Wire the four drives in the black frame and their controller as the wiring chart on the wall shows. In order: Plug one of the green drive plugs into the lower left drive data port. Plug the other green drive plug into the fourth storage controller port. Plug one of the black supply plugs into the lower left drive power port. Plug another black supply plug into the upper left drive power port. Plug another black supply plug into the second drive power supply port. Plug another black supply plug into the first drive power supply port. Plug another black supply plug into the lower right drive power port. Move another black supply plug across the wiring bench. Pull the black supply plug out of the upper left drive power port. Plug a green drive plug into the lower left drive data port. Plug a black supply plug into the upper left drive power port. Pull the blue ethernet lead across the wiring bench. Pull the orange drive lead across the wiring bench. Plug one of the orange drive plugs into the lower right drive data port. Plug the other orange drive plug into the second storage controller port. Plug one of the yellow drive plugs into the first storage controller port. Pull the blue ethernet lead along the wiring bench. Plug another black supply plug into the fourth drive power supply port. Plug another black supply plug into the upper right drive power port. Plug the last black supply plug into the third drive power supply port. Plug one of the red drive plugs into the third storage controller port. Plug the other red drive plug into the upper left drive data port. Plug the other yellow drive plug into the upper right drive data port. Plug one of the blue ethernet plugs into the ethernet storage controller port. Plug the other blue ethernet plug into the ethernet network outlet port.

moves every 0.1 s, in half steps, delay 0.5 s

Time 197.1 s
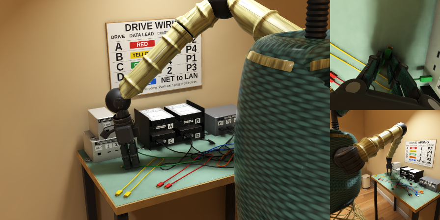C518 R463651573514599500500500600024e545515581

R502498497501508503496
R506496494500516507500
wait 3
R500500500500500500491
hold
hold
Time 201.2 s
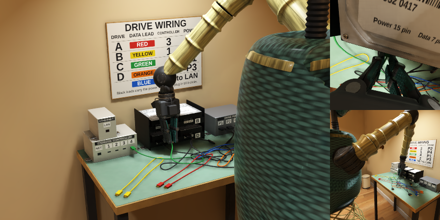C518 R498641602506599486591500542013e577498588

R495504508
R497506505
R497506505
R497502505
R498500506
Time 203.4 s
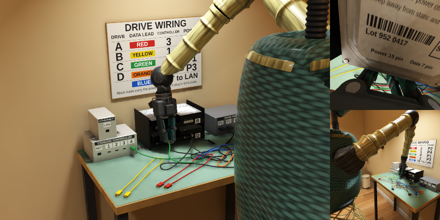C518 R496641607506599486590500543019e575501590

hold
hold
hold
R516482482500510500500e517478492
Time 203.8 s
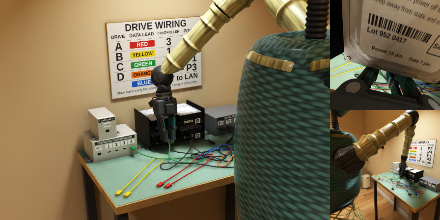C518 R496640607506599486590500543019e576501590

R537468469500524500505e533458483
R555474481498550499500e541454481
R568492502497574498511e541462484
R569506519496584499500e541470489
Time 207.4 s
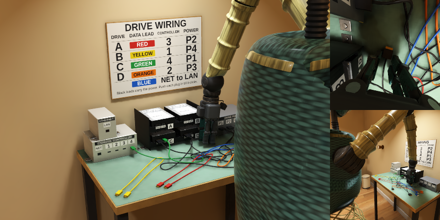C518 R535649618490599497532500405023e580485579

R500504500
R500510500
hold
hold
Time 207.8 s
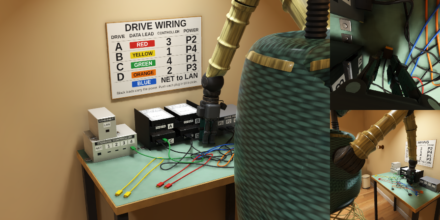C518 R535649618490599497532500405023e580485579

hold
hold
R500506500
R500512500
R500512500500500500490
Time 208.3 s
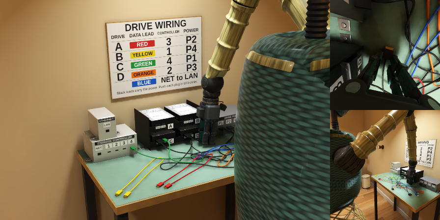C518 R534650618490599497532500405023e579486580

R501504498500500500491
R501500498
hold
hold
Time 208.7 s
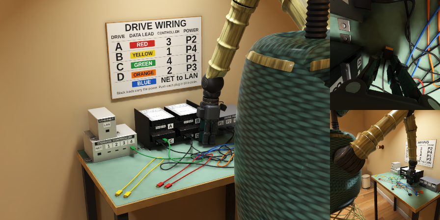C518 R535650618490599497532500405023e579486580

hold
R499476497
R498450492501496498500
R485438479502476497500
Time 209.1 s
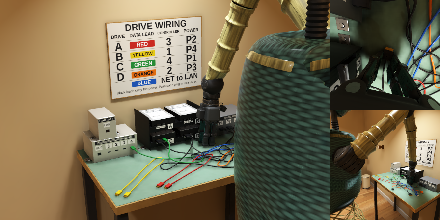C518 R535651618490599497532500405023e579487580

R470444466503456492500
R456460464504444491500e480476465
R447474468505438492500e474488474
R445478471507434493500e469492475
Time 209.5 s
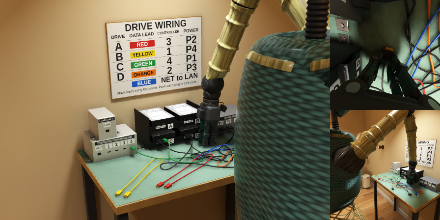C518 R535650618490599497532500405023e580486579

R442478472507432493500e469492475
R440478471509432494500e472492477
R442480472510434495500e476492477
R443480474511434498500
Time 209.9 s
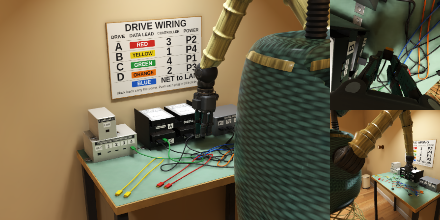C518 R529638612495600497557500418023e578478570

R442480476510434499500
R439482477510434499500
R439486480511434502500
R447492487509444504500
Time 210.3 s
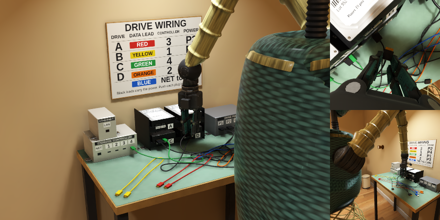C518 R517633606501600502590500456023e571476565

R457498496508456503500e500510512
R469502504503470502500e502512516
R478506505502480501500e498512513
R488504504502490501500e500506507
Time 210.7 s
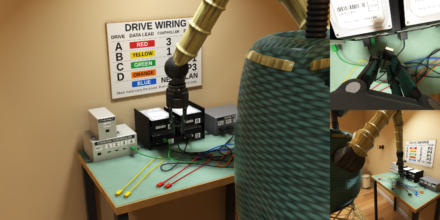C518 R504629601500599511600500504023e567475561

R497500501e501502503
hold
hold
hold
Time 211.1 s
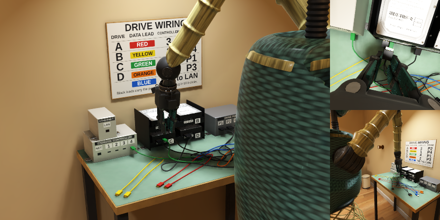C518 R494628600494599515592500538023e566477562

hold
hold
hold
hold
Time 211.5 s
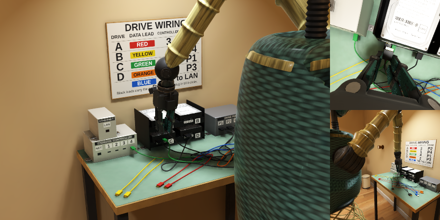C518 R493628600493598516591500542023e566477563

R496498507
R491498513
R491500513
R495504508
R495504504
R495502504
R498500506
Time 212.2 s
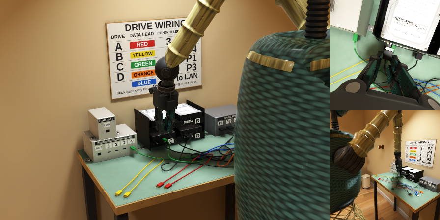C518 R492628601493598516591500542023e566478563

R500500507
R496498509
R492498512
R493498514
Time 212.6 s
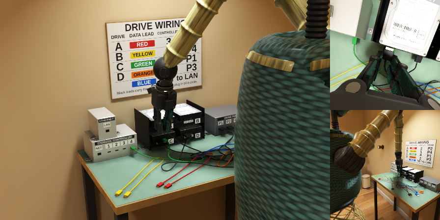C518 R491629603493599516591500542023e566479565

R493498514
R493498514
hold
R496498509503500502500
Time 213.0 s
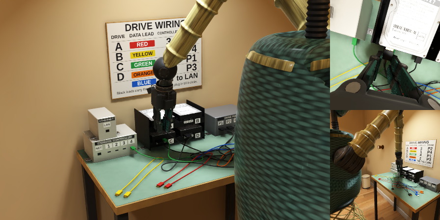C518 R491629603493599515591500542023e566480566

hold
hold
R497498505
R500498500502500501510
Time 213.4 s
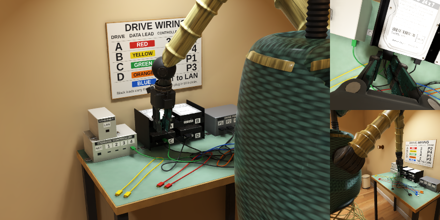C518 R490629604493599515591500542023e566481567

R500498500502500501506
hold
hold
R498498499
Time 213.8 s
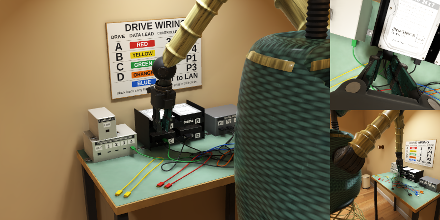C518 R490629605493599515590500543023e566480567

R500490500
R501480498
R501484498
hold
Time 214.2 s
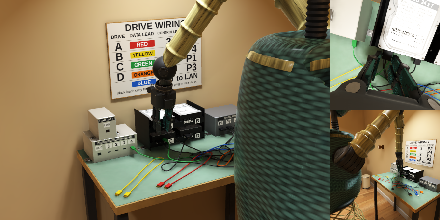C518 R490629605492599515590500543029e566480566

hold
hold
hold
R513484484500502500500
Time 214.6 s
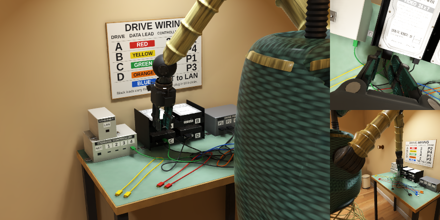C518 R490626604492598516590500543029e567479565

R529470471498506499503e529470481
R562472467495514497500e545466486
R591486474491524496504
R606498491486532496500
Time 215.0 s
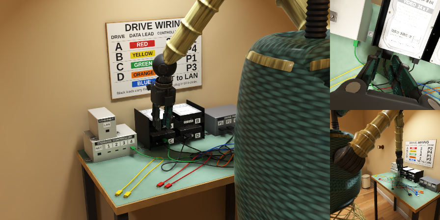C518 R490626604492598516590500543029e567478565

R609504504484534495504
R607510512483534496500
R606520514485534497503e574508536
R597542513485532497500
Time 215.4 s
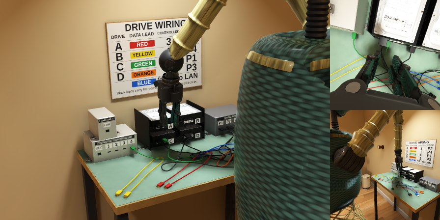C518 R500621599495599514593500536034e573473562

R581560512487528498500
R554568509491520499500
R528560504496510499500
R514544500498504499500
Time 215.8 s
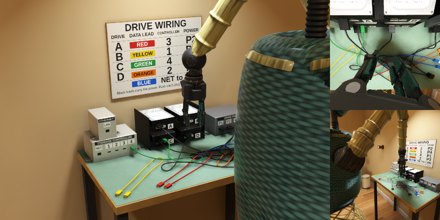C518 R523623600499600504599501511040e587469565

R507530500
R503516499500502500500
hold
hold
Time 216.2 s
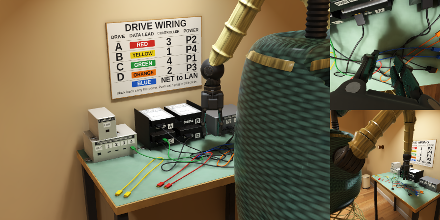C518 R538636602499600495600501493041e596475574

hold
hold
hold
hold
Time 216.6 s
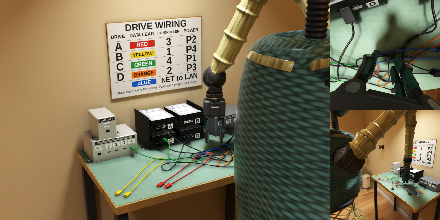C518 R540642602499600495600500491041e593479578

R513500502501514498500
R531502504501532498500
R547502505500550500500e513488492
R558502507500560500500
R566504509500566500500
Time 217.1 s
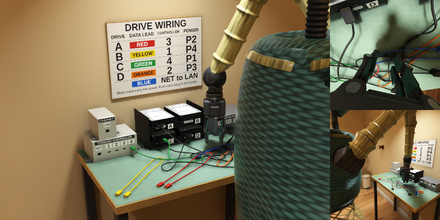C518 R540641602499600495600500491041e593479577

R562504507500564500500
R552502508500556500500
R544502505500546500500
R531502504501532498500
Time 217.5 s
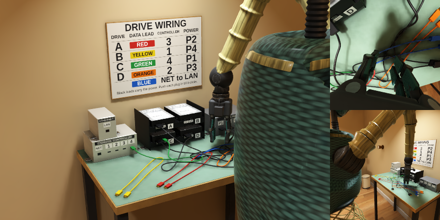C518 R547642603498600495593500464041e593477576

R519500503501522498500
R509498501
hold
R501500498498500499500
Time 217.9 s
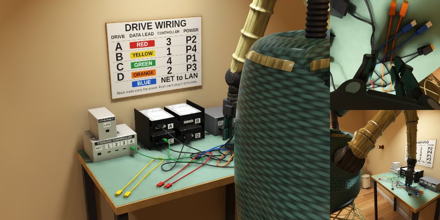C518 R560643605496600497568501427041e596475574

hold
hold
hold
hold
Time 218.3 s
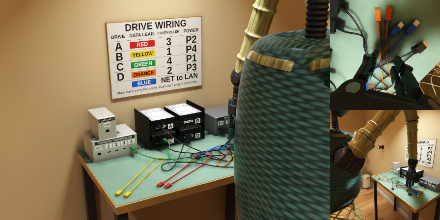C518 R564643605495600497558501418041e596474572

hold
hold
R477496495499504502500
R451492487498510503494
R423492479497514508500e479502496
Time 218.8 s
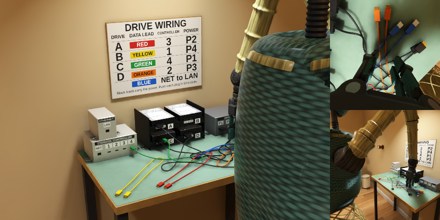C518 R564643605496600497558500418041e596474573

R408494473496518509492e478506500
R417502477493518510500
R431512481493514510500
R451518487496510509500
R470516495498508506500
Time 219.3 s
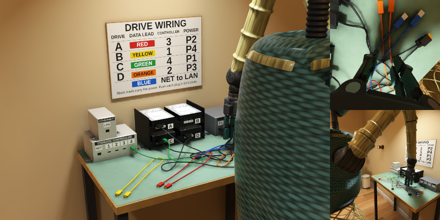C518 R557642603494600496553500416036e594474572

R488510497
R497502498501502503497
R500500500499500502497
R500498500
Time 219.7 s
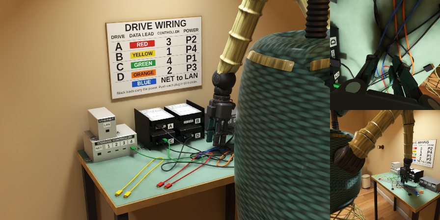C518 R540643599487599493543500410032e589476573

hold
hold
hold
hold
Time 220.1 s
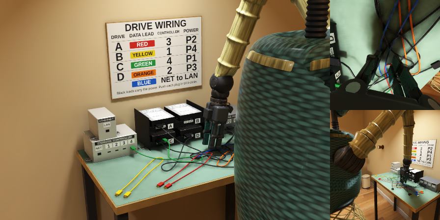C518 R537645598484599493541500409029e587478575

hold
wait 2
R501502498500500500486
R501508498
R499510497
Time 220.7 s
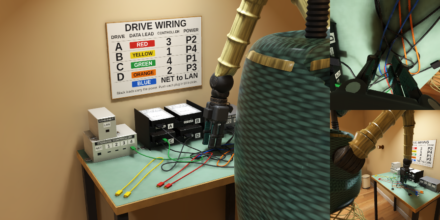C518 R537645598484598493541500409029e588478575

R499510497
R501510498
R501512498
R500512500
R500508500
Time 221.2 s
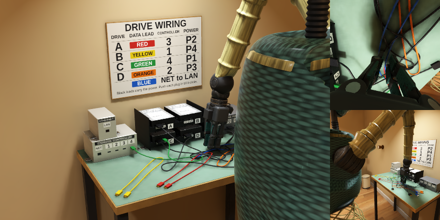C518 R538646598484598493541500409015e588479576

hold
hold
R498500499502500501485
hold
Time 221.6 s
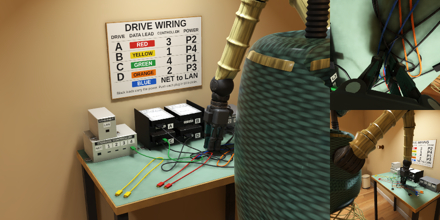C518 R538648598484598493541500409015e587480577

hold
hold
hold
hold
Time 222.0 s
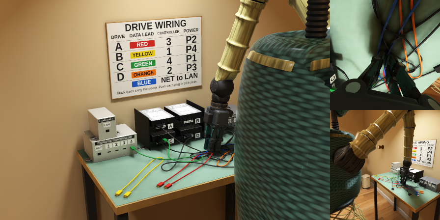C518 R538649598484598493541500409015e586481578

R493488493
R484474487
R470464480
R458462473
R450466467
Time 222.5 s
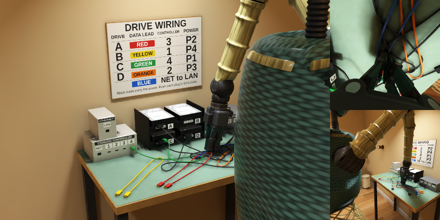C518 R537649598484598493541501409003e586481578

R449472464
R446478465
R444482466e470492473
R443486463e469496475
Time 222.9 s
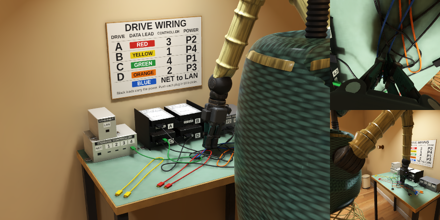C518 R534644595484598493541501409003e585478573

R445488464e466496475
R453492469e469498478
R461494475e477500485
R472496484
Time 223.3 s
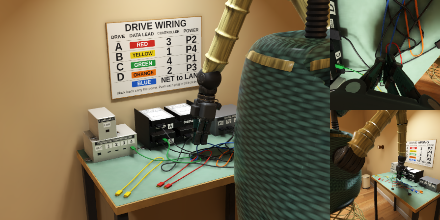C518 R523638588484599494541501409003e578473565

R480496490
R490498493
hold
hold
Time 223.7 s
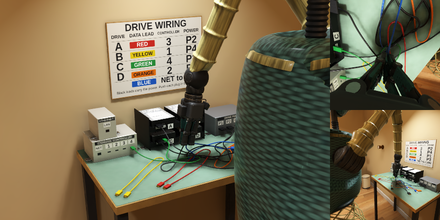C518 R512635581484599494541501409003e570472558

hold
hold
hold
hold
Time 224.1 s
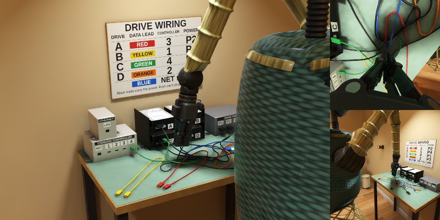C518 R507635578484598493541501409003e567472557

hold
hold
R502510501
R504522505
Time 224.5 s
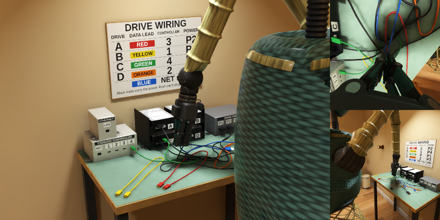C518 R507635578484598493541501409003e567472557

R506522506
R504516505498500499513
R503508502
hold
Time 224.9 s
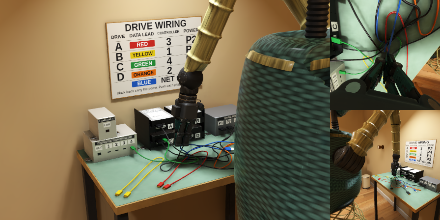C518 R507635578484598493541501409003e567472557

R501500498
R503498499
R513488506
R526480515500500500507
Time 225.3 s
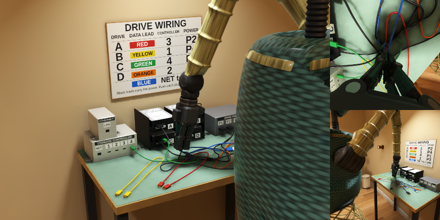C518 R508639579484598493541500409003e566475560

R543480526500502500500
R559488534500504500504
R566502538500504500500
R564514537500504500500
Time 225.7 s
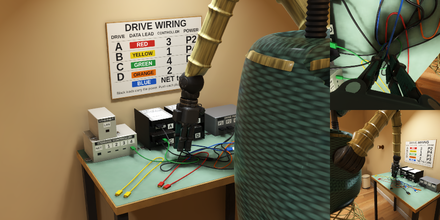C518 R509639580484598493541500409016e566475560

R554522531e534514532
R541526522501502498503e522516529
R526524515e507514522
R515516510
